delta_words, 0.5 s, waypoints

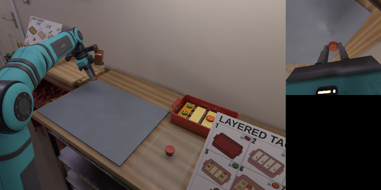R -254 507 892, 34 94 1, -3 0 100, 31. Camera 620, 2 57 82, 100 -3 0

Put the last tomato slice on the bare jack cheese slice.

R right 209 up 4 near 81 cw 5 close 2
